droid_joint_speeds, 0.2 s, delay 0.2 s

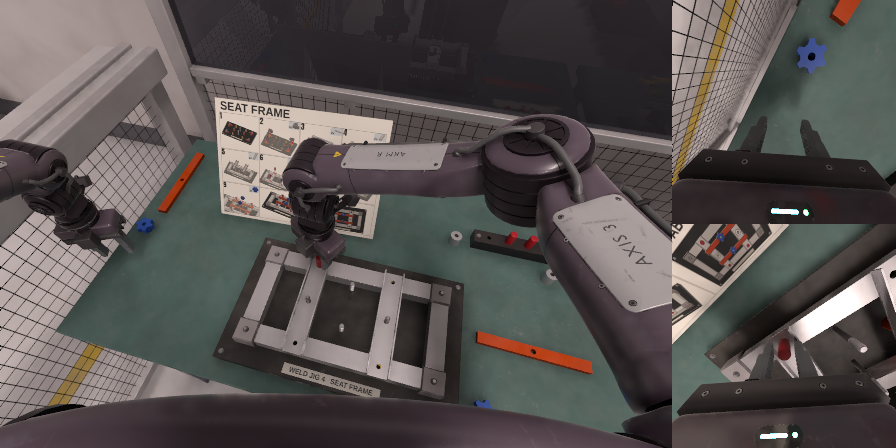R joints 82 -3 -112 68 -67 1 25, 470 58 69, 0 0 -100, -67 -74 0, 29. L joints 79 59 -115 57 -57 13 -74, 486 538 45, 1 0 -100, 22 -97 0, 47. Torso joints 884. Base. Head 3 56. Camera 129 7 713, 56 2 -83, 4 -100 0

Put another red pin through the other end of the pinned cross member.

[0.15, 0.10, 0.12, 0.20, -0.15, 0.03, 0.07, 0.62, 0.00, 0.00, 0.00, 0.00, 0.00, 0.00, 0.00, 0.57, 0.000, 0.000, 0.000, 0.00, 0.00, 0.00]
